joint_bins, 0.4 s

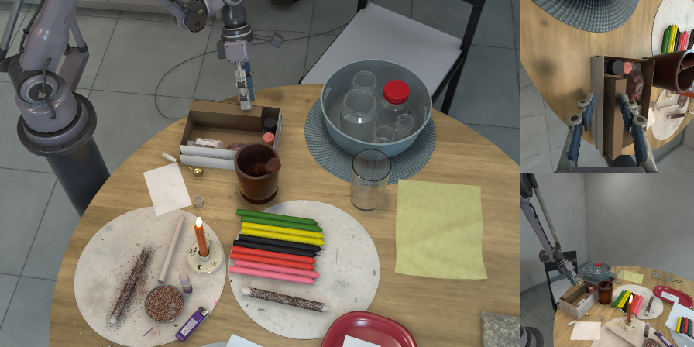R joints -37 36 147 -28 98 33, 391 159 92, 17 -45 -88, 0 -89 45, 41. Camera 608 -759 1219, -12 53 -84, 99 15 -4

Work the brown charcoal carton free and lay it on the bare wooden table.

150 89 124 172 93 119 112
